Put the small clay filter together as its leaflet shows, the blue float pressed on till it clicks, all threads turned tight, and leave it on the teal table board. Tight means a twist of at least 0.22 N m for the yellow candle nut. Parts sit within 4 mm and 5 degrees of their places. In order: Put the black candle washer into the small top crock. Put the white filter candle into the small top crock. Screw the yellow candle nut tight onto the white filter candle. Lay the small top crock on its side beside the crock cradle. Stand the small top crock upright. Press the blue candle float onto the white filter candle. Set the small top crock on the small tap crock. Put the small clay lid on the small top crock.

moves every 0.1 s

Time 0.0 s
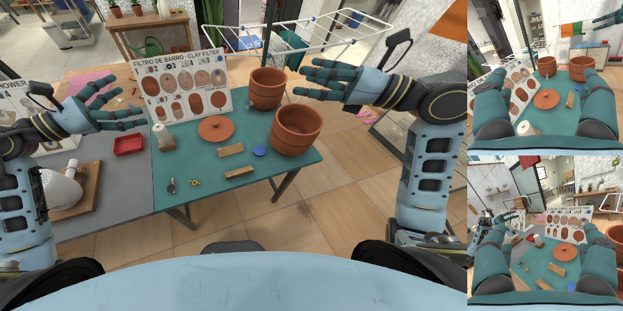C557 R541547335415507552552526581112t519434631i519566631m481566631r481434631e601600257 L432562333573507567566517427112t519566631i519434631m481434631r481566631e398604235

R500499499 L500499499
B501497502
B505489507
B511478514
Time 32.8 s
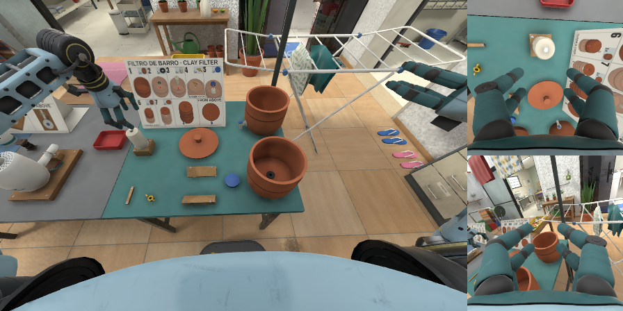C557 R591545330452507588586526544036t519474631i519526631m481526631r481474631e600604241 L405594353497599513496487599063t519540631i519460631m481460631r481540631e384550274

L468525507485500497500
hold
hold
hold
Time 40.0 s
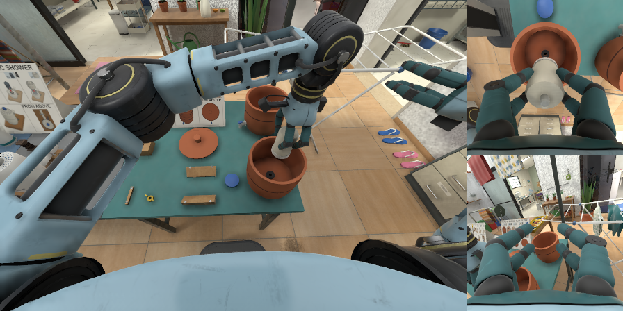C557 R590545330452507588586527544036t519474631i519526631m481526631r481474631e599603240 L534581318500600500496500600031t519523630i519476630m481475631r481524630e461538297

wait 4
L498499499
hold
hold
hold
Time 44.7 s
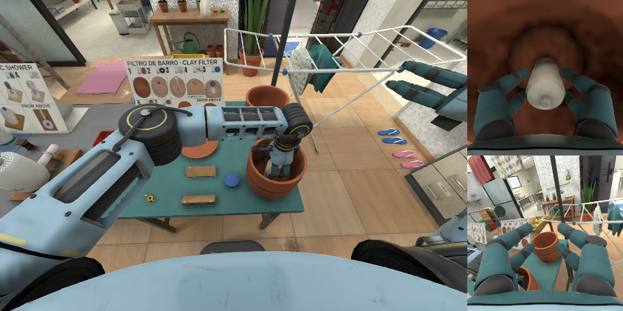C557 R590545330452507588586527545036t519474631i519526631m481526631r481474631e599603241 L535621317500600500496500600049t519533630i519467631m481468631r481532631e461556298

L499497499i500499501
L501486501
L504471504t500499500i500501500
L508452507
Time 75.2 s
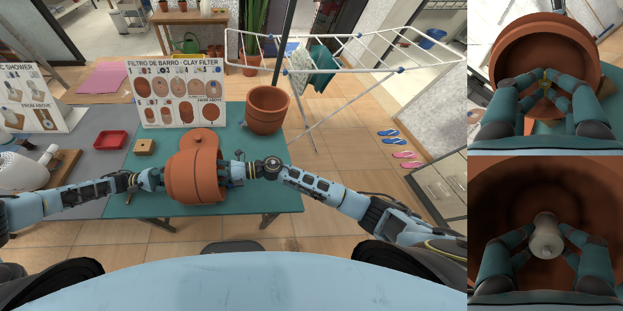C557 R476621311401513497513599501031t519479629i519526631m481527630r481478630e593601269 L450625310599488504511572431000t518507630i519492630m481493631r481508631e381574260

Lt500503500i500497500m500497500r500503500
Lt500505500i500495500m500495500r500505500
Lt500507501i500494500m500492500r500507500
Lt500507501i500494500
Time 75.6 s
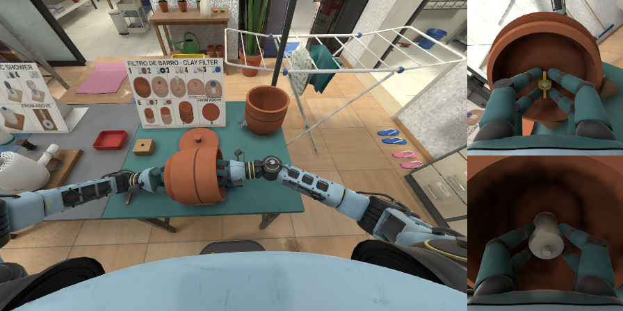C557 R476621311401513497513599501031t519479629i519526631m481527630r481478630e592601269 L450625310599488503511572431010t518513630i519487630m481487631r481513631e381574260

Lt500504501i500497501m500496500
hold
L495500499
L490500499499500500500
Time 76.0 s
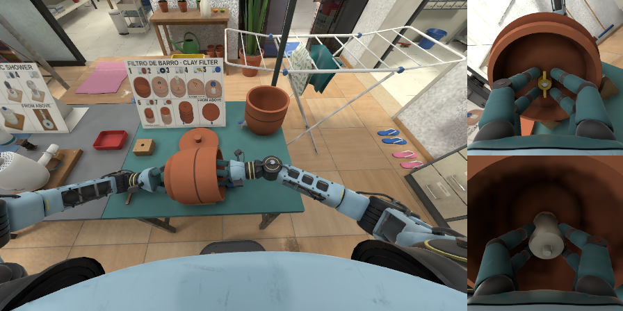C557 R476621311401513497513599500031t519479629i519526631m481527630r481478630e592601269 L450625310599488503511572431015t518516631i519485631m481484631r481516631e381574260

L485501498494499504500
L482501498489498508500
L486501498490498508500
L491500498493499505500
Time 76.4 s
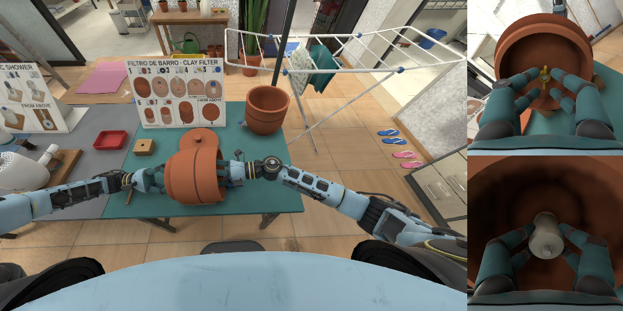C557 R476621311401513497513599501031t519479629i519526631m481527630r481478630e592601269 L445626310600495506508566425015t518516631i519485631m481484631r481516631e379571257

hold
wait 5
L500500500
hold
hold
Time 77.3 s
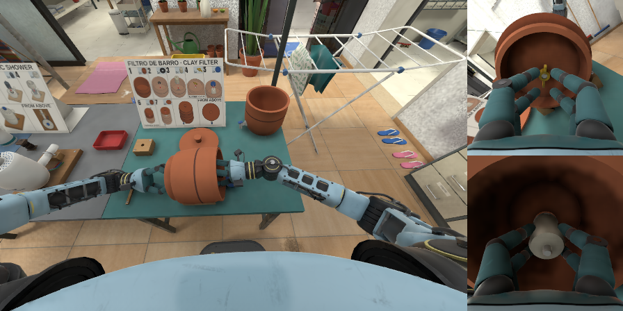C557 R476621311401513497513599500031t519479629i519526631m481527630r481478630e592601269 L444626310600496506507565424015t518516631i519485631m481484631r481516631e379571257

hold
hold
L497498508488497508500t500496500i500506500m500506500r500495500
L495496516476493517500
L494494518466489523500t500495500i500506500r500495500
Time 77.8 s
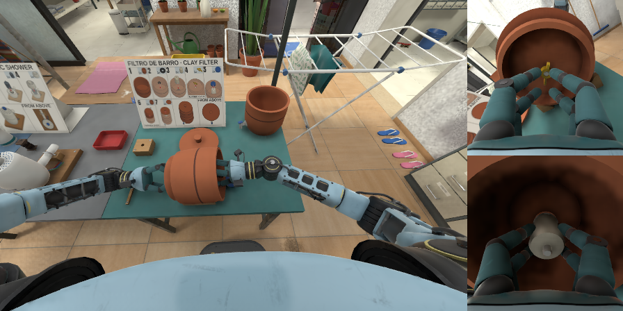C557 R476621311401513497513599500031t519479629i519526631m481527630r481478630e592601269 L444626312600503508505558418009t518513631i519488631m481488631r481513631e378569256

L495494514465486524500t500495500i500506500m500506500r500495500
L499495508474488518500t500495500i500506500m500506500r500495500
L503496504t500495500r500495500
L507497502t500495500m500504500r500495500
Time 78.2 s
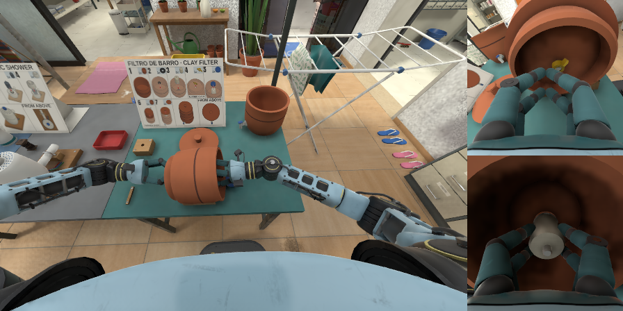C557 R476621311401513497513599500031t519479629i519526631m481527630r481478630e592601269 L443625316595528515506531405000t518508631i519494632m481494632r481508631e374561251

L510498501498499501500t500493497i500512494m500511494r500489495
L510498499t500490495i500518491m500517491r500484492
L509498498t500496498i500508497m500507497r500494497
L506496493
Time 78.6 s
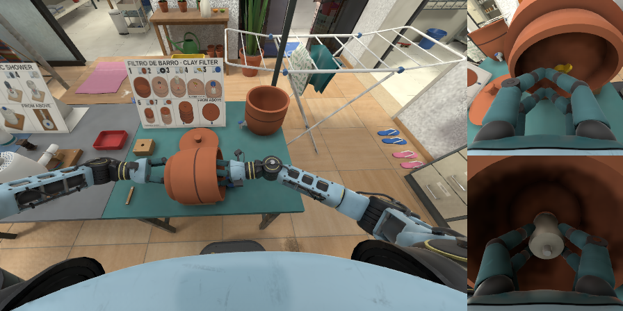C557 R476621311401513497513599500031t519479629i519526631m481527630r481478630e592601269 L446625316595529516507529405000t518506631i519495631m481495631r481506631e374561251

L503495487t500497499i500506498m500505498r500495498
L502497478t500497499i500506497
L501501472
L503510470t500498499r500495498
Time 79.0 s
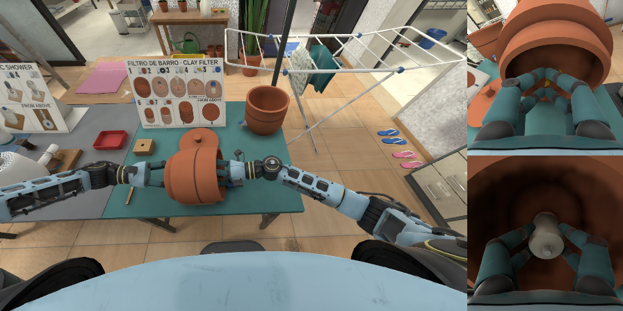C557 R476621311401513496513599500031t519479629i519526631m481527630r481478630e592601269 L446624311594529516507529405000t518506631i519494632m481495631r481507631e373559247

L504518473t500498499i500506497
L505526485t500499499i500506497
L504530500t500493497i500513494m500512494r500488494
L503523519t500483490i500527483m500527483r500473483
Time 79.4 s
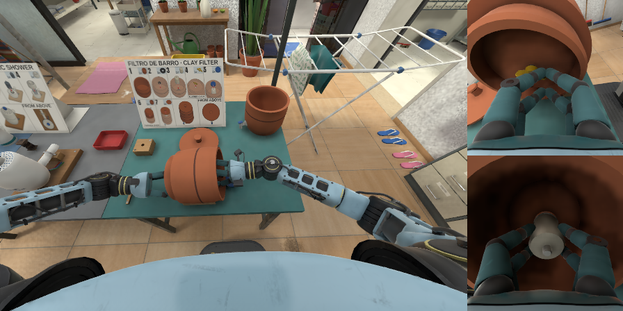C557 R476621311401513497513599501031t519479629i519526631m481527630r481478630e592601269 L448630306595528516507529405000t518507631i519495631m481495631r481507631e373561247

L501511533t500474482i500537469m500538468r500462469e510511530
L499494536t500473481i500537468m500538467r500462468e507502523
L498479531t500473482m500538468r500462469
L498470514i500537469
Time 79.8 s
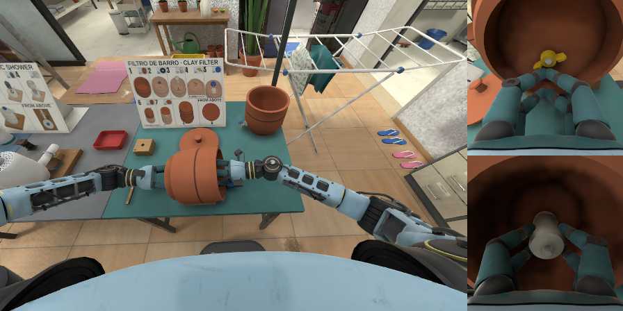C557 R476621311401513497513599501031t519479629i519526631m481527630r481478630e592601269 L447632315595528515507529405000t518506630i519497630m481496631r481505630e376563254

L499469494
L500480474t501478487i500532477m500532476r500467477
L502493463t501478487r500468477
L505511463t501476485i500535472m500535472r500465473
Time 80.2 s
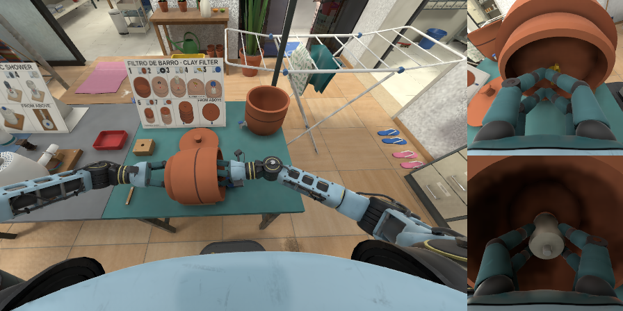C557 R476621310401512496512599500031t519479629i519526631m481527630r481478630e592601268 L447625313594529516507529405000t518505630i519496631m481496631r481506631e373559248

L507524472t500475484i500539467m500538468r500462469
L507530493
L505527514t500475483
L502513530t500477485i500536471m500535472r500465473
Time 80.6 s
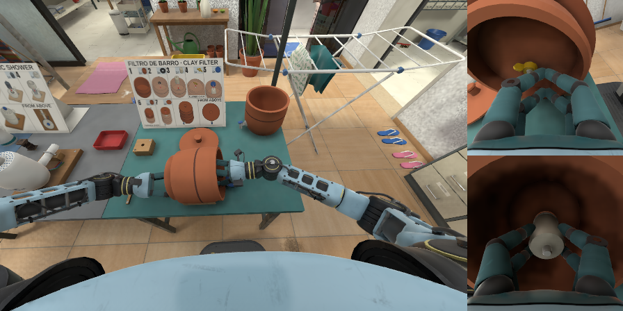C557 R476621311401513497513599501031t519479629i519526631m481527630r481478630e592601270 L448631306595528516507529405000t518505630i519496631m481496631r481505631e374562250

L499497537t501474483i500538468m500538468r500462469
L498481532
L498472520
L498475509t500474483
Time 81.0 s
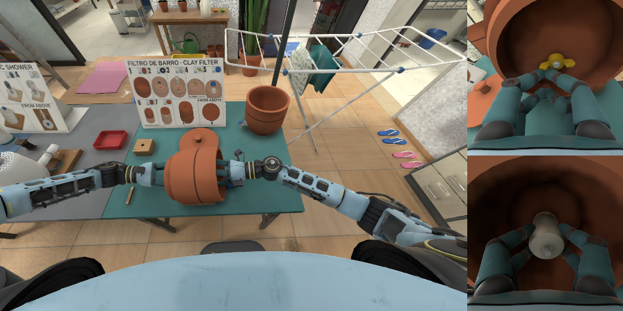C557 R476621311401513497513599500031t519479629i519526631m481527630r481478630e592601268 L448630316595528515507529405000t519505630i519496631m481496631r481505631e375563254

L499483502t500479487i500533476m500532476r500467477
Lr500468477
Lt500476485i500536472m500535472r500465473
Lt500474483i500539467m500538468r500462469
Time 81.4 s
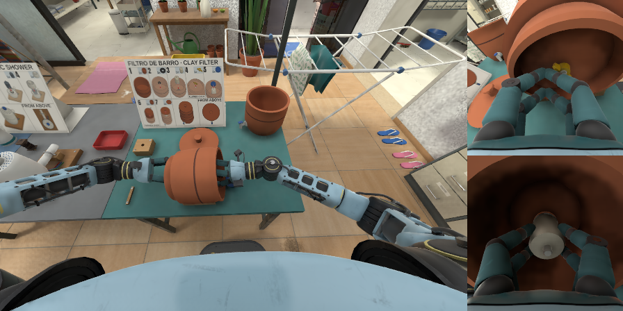C557 R476621311401512497512599500031t519479629i519526631m481527630r481478630e592601269 L447626317595529516507529405000t518505630i519496631m481496631r481506631e375561253

hold
L501498496
L501495486
L502493473t501480487i500532475m500532476r500468476
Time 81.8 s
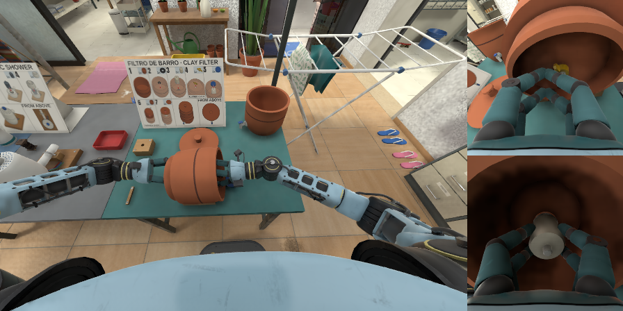C557 R476621310401512496512599500031t519479629i519526631m481527630r481478630e592601268 L447625316595529516507529405000t518505630i519496631m481496631r481506631e375561252

L503500463t501486492i500525484m500524484r500476485
R500499499 L505511461t501492496i500516491m500515491r500485492
L506523472t500500499i500506497m500505497r500495497
L506530489t500502500i500503498m500502498r500498498
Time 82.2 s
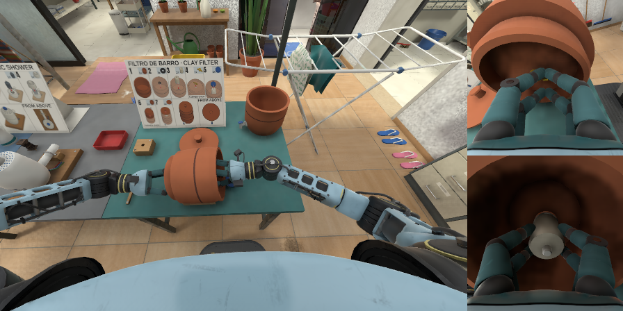C557 R476621311401513497513599501031t519479629i519526631m481527630r481478630e592601270 L448628306595528516507529405000t518506630i519495631m481495631r481507631e373559247

L504527512t500491495i500518489m500517489r500483490e508513525
L502517529t500480488i500530478m500530478r500470479e510511530
L500499536t500473483i500536470m500537469r500463470e509505528
L498484534r500463470
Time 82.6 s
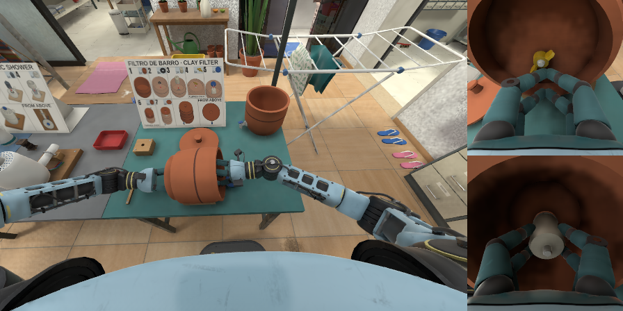C557 R476621311401513497513599501031t519479629i519526631m481527630r481478630e592601269 L448633313595528515507529405000t518507629i519498629m481496629r481506630e375563254

L498472519i500535471
L498469500m500537470
L499476479t500476486i500534474m500534474r500465474
L502488465t501475485i500535472m500536472r500464473
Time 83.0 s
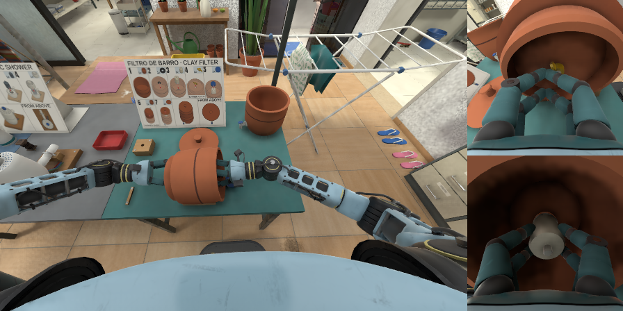C557 R476621310401512496512599500031t519479629i519526631m481527630r481478630e592601268 L447625314594529516507529405000t518505629i519496630m481496630r481506630e374560251

L505506462t501474484i500538469m500537470r500462470
L507521468
L507529487
L505530508m500538469
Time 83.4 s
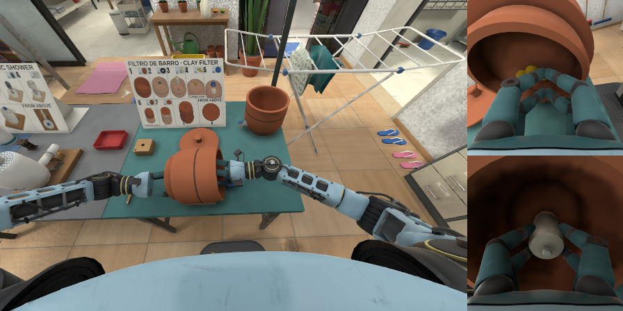C557 R476621311401513497513599501031t519479629i519526631m481527630r481478630e592601270 L449630306595528516507529405000t519505630i519496631m481496630r481505630e373560248

L502517526
L500502536t500474483
L498485533
L498473524
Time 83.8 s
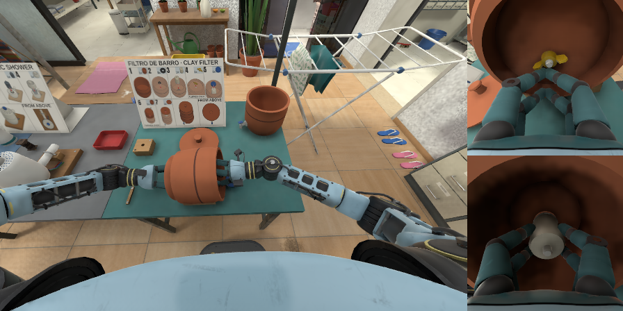C557 R476621311401513497513599501031t519479629i519526631m481527630r481478630e592601269 L449631315595528515507529405000t518505630i519496631m481496630r481506630e376563255

L498470507
L499473492
L500481483t501476485i500535472m500535473r500465473
L501488481t501474483i500538468m500538469r500462470
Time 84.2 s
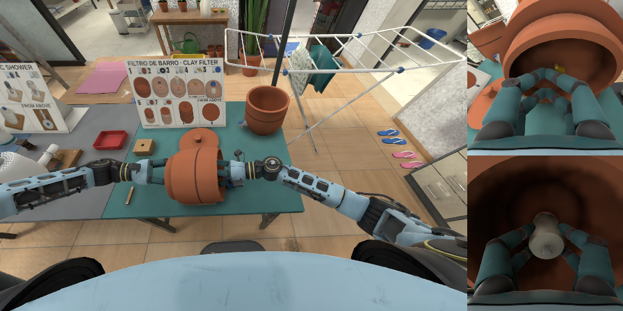C557 R476621311401512497512599500031t519479629i519526631m481527630r481478630e592601269 L448624314594529516507530405000t518505630i519496631m481496630r481506630e374560251

L501496485
L499499491
L495501495r500462469
L491502496
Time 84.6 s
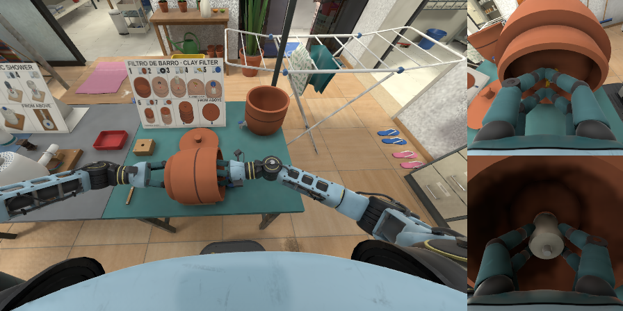C557 R476621311401513496513599500031t519479629i519526631m481527630r481478630e592601269 L447623312595529516507529405000t519505630i519496631m481497630r481506630e373559248

L487502497t500477485i500535471m500534472r500465472
L486502498t500483490i500528480m500527481r500472481
L489501499t500489494i500520488m500519488r500481488
Lt500495497i500510494m500509494r500490494
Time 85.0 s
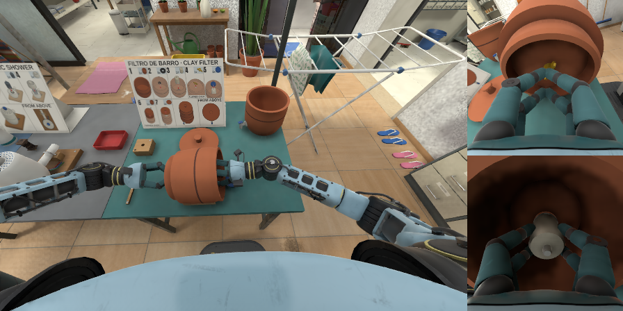C557 R476621311401513496513599500031t519479629i519526631m481527630r481478630e592601269 L443624311595528516507529405000t518506630i519496631m481496631r481506630e373558247

Lt500500499i500502498m500501498r500498498
Lt500500499i500502498
Lr500498499
Lt500499500i500502499
L501500499501501499500t500499500i500502499m500502499r500498499
L501502499504503493500t500503500i500498500m500498500r500502500
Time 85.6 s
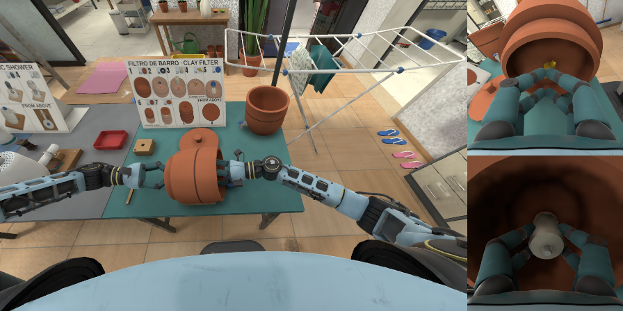C557 R476621311401513497513599500031t519479629i519526631m481527630r481478630e592601269 L442624311595528515507530405000t518508630i519494630m481494630r481508630e373558248

L501504498507506486500t500509501i500490501m500491501r500509501
L501506498510508480500t500512501i500486501m500486501r500513501
L501506498512508477500r500511501
L502506498513508475500t500504500i500493500m500493500r500506500e519530533
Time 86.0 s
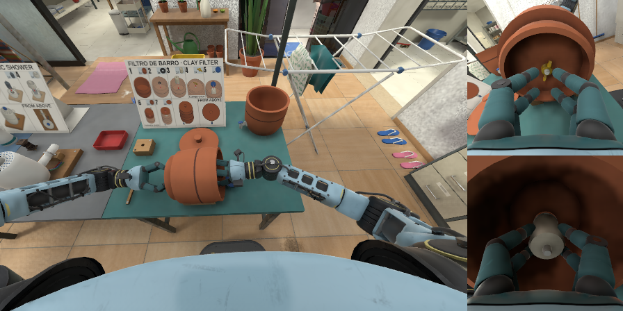C557 R476621311401513497513599500031t519479629i519526631m481527630r481478630e592601269 L443625311599507509506538408021t518519631i519482631m481482631r481519631e376564254

L502505498513507476500
L502504498509505483500t500499500i500500499r500499500
Li500501500m500501500
L501501498502501496500t500499500
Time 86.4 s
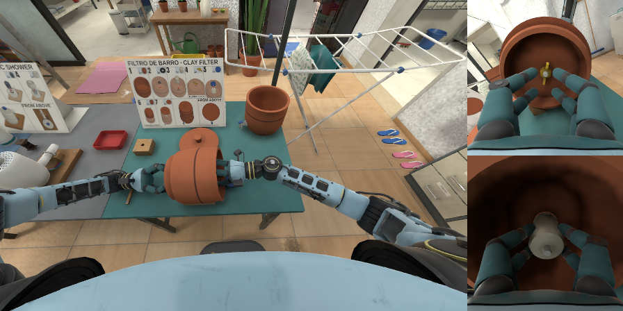C557 R476621311401513496513599500031t519479629i519526631m481527630r481478630e592601269 L443626310599488503508545411021t518519631i519481631m481481631r481519631e381572262

Lt500499500r500499500
Li500501500
Lm500501500
L502499500501500500500t500499500i500501500r500499500
L509497500508499500500
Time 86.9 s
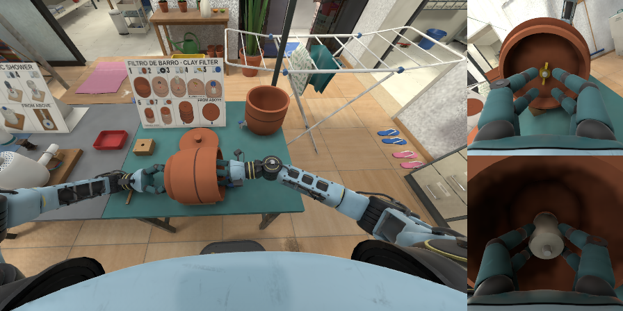C557 R476621311401513496513599500031t519479629i519526631m481527630r481478630e592601269 L443626310599487503509545411020t518518631i519482631m481482631r481518631e381572262

L516495500514498501500
L521495499514498501500
L521495499
L515497500
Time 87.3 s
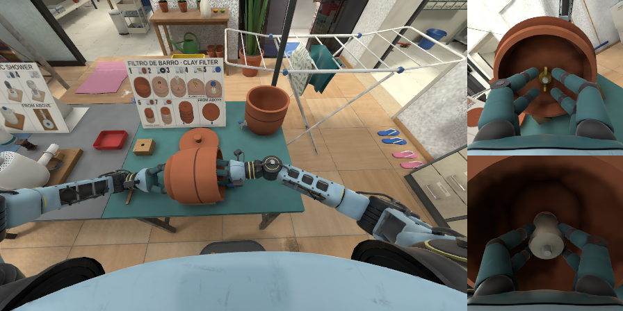C557 R476621311401513496513599500031t519479629i519526631m481527630r481478630e592601269 L448625310599487503510556418018t518517631i519483631m481482631r481517631e381572262

L509498500
hold
hold
hold
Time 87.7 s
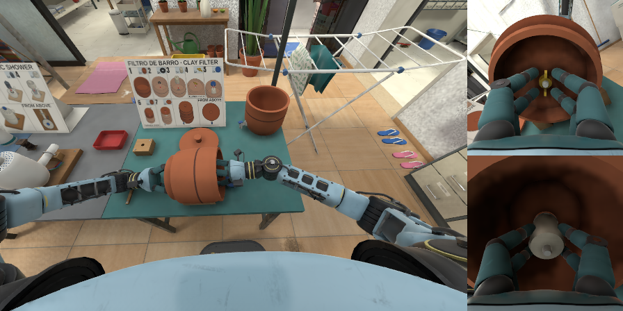C557 R476621311401513496513599500031t519479629i519526631m481527630r481478630e592601269 L450624310599488503510557419018t518517631i519483631m481482631r481517631e381572262

hold
Lt500495500i500505500m500504500r500495500
hold
Li500505500m500504500r500495500
Lt500495500i500505500m500504500r500495500
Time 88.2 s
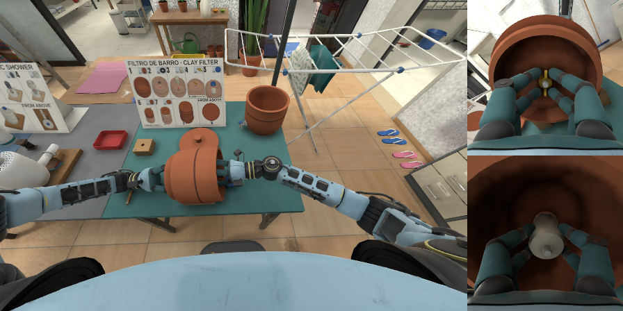C557 R476621311401513496513599500031t519479629i519526631m481527630r481478630e592601269 L450624310599488503510557419009t518512631i519487631m481486631r481513631e381572262

Lt500495500i500505500m500504500r500495500
Li500505500m500504500r500495500
Lt501500500i500505500m500504500r500495500
Lt500501500i500505500m500504500r500499500
Li500501500m500504501
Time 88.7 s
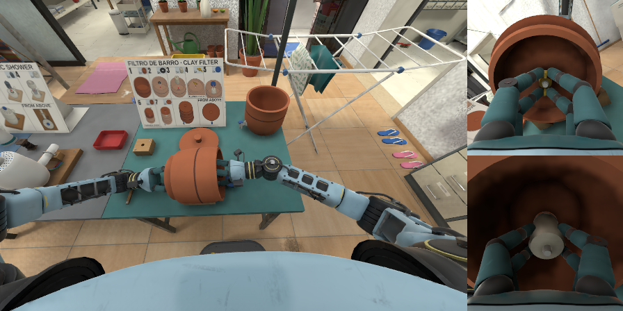C557 R476621311401513496513599500031t519479629i519526631m481527630r481478630e592601269 L450624310599488503510557418002t519511631i519492632m481491631r481510632e381572262

Li500500499m500502500
Lt500489495i500517491m500514492r500482491
Lt500479489i500531480m500528481r500468480
Lt500472482i500540468m500537469r500460468
Lt500474483i500538469m500536471r500461469
L500500499508499500500t500475484
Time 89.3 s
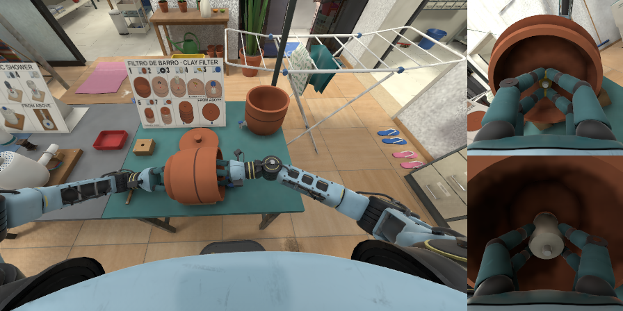C557 R476621311401513496513599500031t519479629i519526631m481527630r481478630e592601269 L450624310599488503510557418000t518507630i519494631m481494630r481507631e381572262

L500500499520497500500
L500500499532496501500i500538469
L500499499539495502500
L500499499543495502500
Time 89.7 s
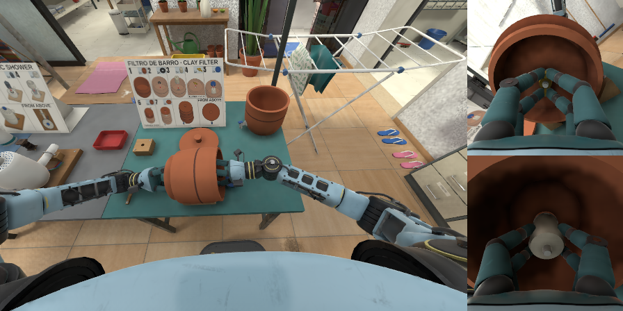C557 R476621311401513497513599500031t519479629i519526631m481527630r481478630e592601269 L450624310599487503512576437000t518507630i519494631m481494630r481507631e381573261

L500499499544494502500
L500499499537495501500
L500499499524497501500
hold
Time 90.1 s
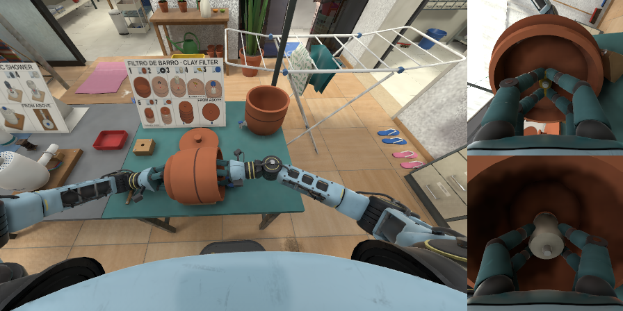C557 R476621311401513497513599500031t519479629i519526631m481527630r481478630e592601269 L450624310599487503513595473000t518507630i519494631m481494630r481507631e381574259

L499500499505499500500
hold
hold
hold
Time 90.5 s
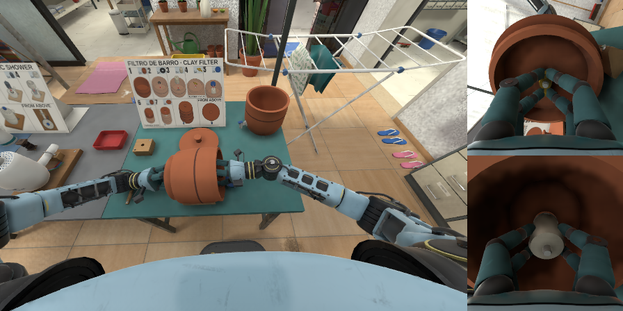C557 R475621311401513497513599500031t519479629i519526631m481527630r481478630e592601269 L450624310599487503513596477000t518507630i519494631m481494630r481507631e381574259

hold
L500499499513498501500
L500499499526496501500
L499499499537495502500e500501499
L499500500541495502500
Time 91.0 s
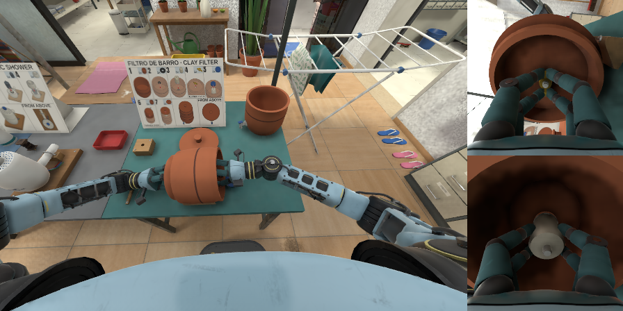C557 R476621311401513497513599500031t519479629i519526631m481527630r481478630e592601269 L450624310599487503513599491000t519507630i519494631m481494630r481507631e381575259

L499500500543494502500
L499500500541494501500t500476485m500535472r500461468
L500499500531495501500
L500499500t500479487i500541467m500532474
